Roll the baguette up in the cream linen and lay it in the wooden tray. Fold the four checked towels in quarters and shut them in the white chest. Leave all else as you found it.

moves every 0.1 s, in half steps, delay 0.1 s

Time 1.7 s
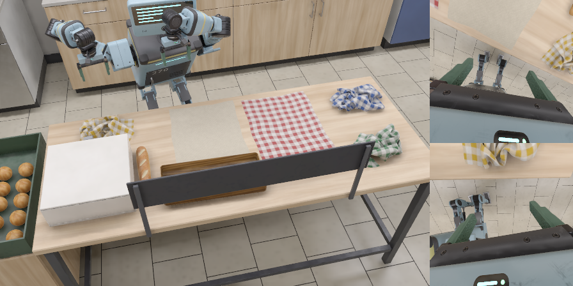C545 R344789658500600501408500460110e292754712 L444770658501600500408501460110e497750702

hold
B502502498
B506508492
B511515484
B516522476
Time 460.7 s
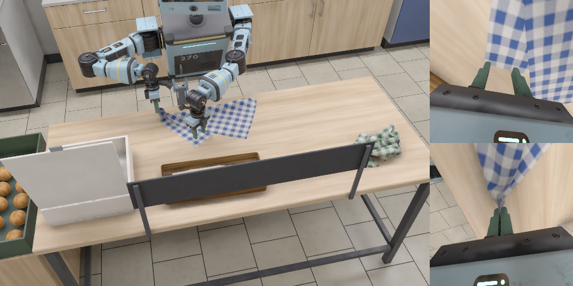C545 R416829638503598483519483403002e338775666 L467834599500600500568500574044e514775661

L490518499507468510500
L488524497507466512500
L490526499507466512500
L492524500505470510500
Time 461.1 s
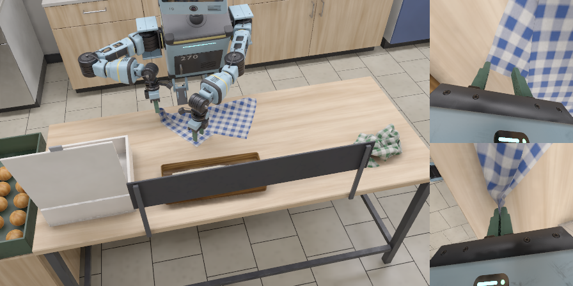C545 R416829638503598483519483403002e338775666 L465838599491600504549501587044e512778662

L496520500504480506500
L498516500
L500514500
L500512500
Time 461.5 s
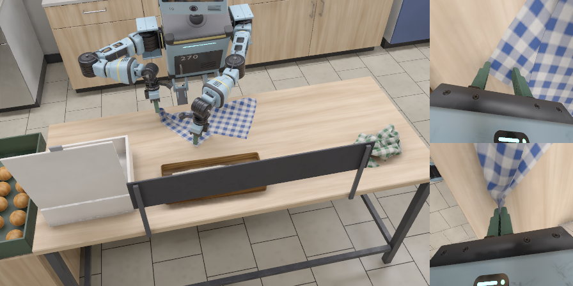C545 R416829638503598483519483403002e338775666 L464842599486599506535500594044e513781662

hold
hold
hold
L502506498500500500490
L502504498500500500490
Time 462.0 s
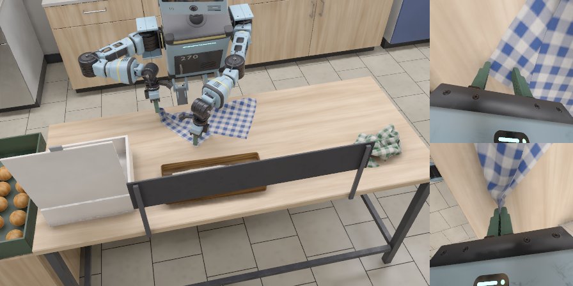C545 R416829638503598483519483403002e338775666 L464843599486599505535500593044e512782662

L504504498500500500490
L504506498500500500490
L504506498500500500490
L504504500500500500490
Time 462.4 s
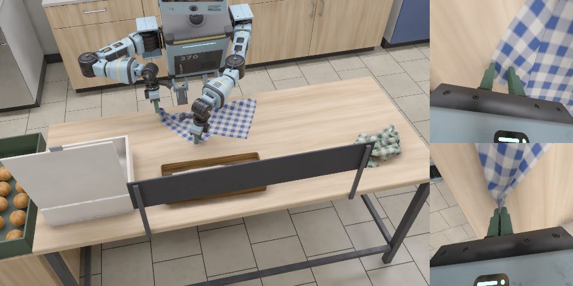C545 R416829638503598483519483403002e338775666 L464843599485599505535500594025e513782662

hold
L504506498500502500497
hold
L502506498500500500494
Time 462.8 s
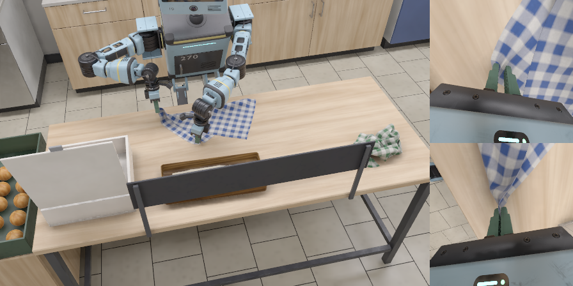C545 R416829638503598483519483403002e338775666 L465843599485599505536500593013e514782662

L502506498500500498494
L502506498500500498495
hold
hold
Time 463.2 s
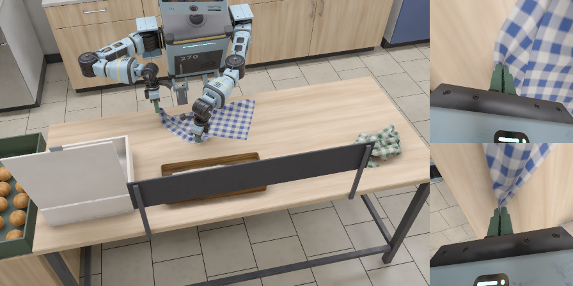C545 R416829638503598483519483403002e338775666 L465843599485599505536500593002e513782662

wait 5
R500498500 L502498500
R502494498 L504490500
R502488498 L504478500
R502484496 L504470502
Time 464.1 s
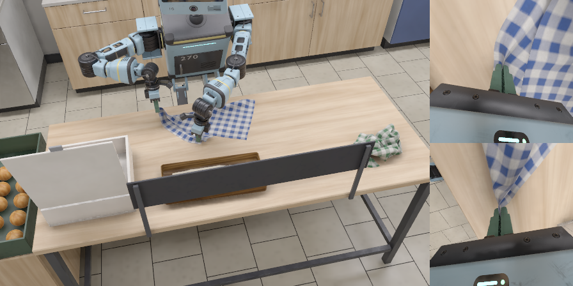C545 R416829638503598483519483403002e338775666 L465842599486599505536500593002e514782662

R502480494498500500500 L508464506494494498500
R504476492496500500500 L514460509488488495500
R509468488496500500500e506484492 L523456517486486493500
R511462485496500500500e507478490 L529452526488486491500
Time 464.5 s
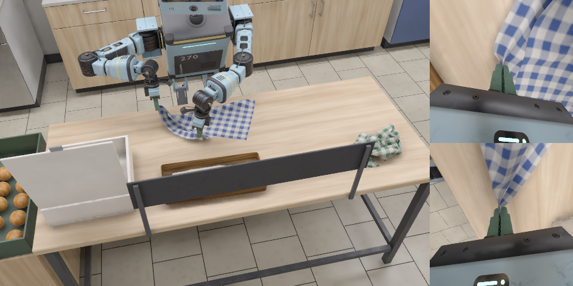C545 R416825637504598482519481404002e338773665 L467835600487599500532504595002e522777661

R511456481496500500500 L532448532488486493500
R511450477496500498500 L536442536486486493500
R513446475496500498500 L540438536486486493500e563450513
R513444475496500500500 L540438536488488491500e553446517
